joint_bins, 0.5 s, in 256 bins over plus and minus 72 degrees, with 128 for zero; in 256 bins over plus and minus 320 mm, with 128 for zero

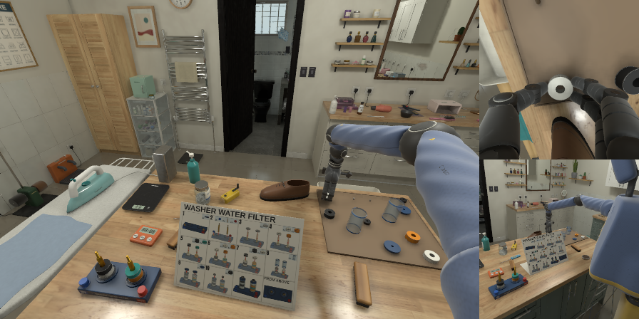R joints 91 45 -123 46 -66 22 -46, 898 -706 34, 0 0 -100, -79 62 0, 41, tips 0 -32 177, 15 31 178, -15 32 178. Torso joints 806. Base. Camera 146 -32 785, 83 -22 -51, -25 -97 0

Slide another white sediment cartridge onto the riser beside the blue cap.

130 129 128 129 127 128 128 41 128 130 127 128 126 127 128 126 128 128 128 128 128
